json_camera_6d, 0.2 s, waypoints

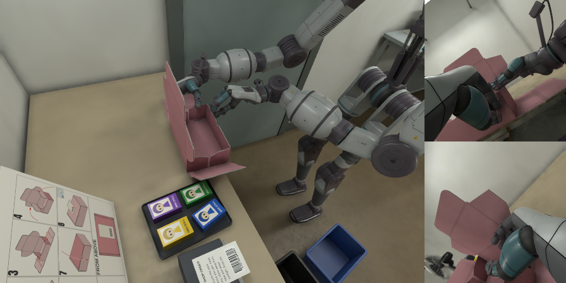R -84 -131 878, 34 75 -57, -94 21 -28, 36, tips 21 30 153, 30 87 155, 6 86 154. L 16 -115 934, -71 63 32, 61 31 73, 4, tips 21 -46 154, 30 -70 155, 6 -71 155. Base. Camera 1474, 7 -66 -75
{"right": {"position": [-0.084, -0.131, 0.878], "rotation": [0.090, -0.632, -0.770, -0.935, 0.212, -0.283], "gripper": 0.036, "thumb": [0.021, 0.030, 0.153], "index": [0.030, 0.087, 0.155], "middle": [0.006, 0.086, 0.154]}, "left": {"position": [0.016, -0.115, 0.934], "rotation": [-0.359, -0.710, 0.605, 0.611, 0.311, 0.728], "gripper": 0.004, "thumb": [0.021, -0.046, 0.154], "index": [0.030, -0.070, 0.155], "middle": [0.006, -0.071, 0.155]}, "base": [0.000, 0.000, 0.000]}

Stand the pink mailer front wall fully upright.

{"right": {"position": [-0.084, -0.123, 0.887], "rotation": [0.206, -0.663, -0.720, -0.915, 0.130, -0.381], "gripper": 0.024, "thumb": [0.022, 0.040, 0.151], "index": [0.029, 0.081, 0.154], "middle": [0.005, 0.084, 0.154]}, "left": {"position": [0.015, -0.114, 0.935], "rotation": [-0.358, -0.710, 0.606, 0.614, 0.310, 0.726], "gripper": 0.005, "thumb": [0.021, -0.045, 0.153], "index": [0.030, -0.070, 0.154], "middle": [0.005, -0.073, 0.156]}, "base": [0.000, 0.000, 0.000]}
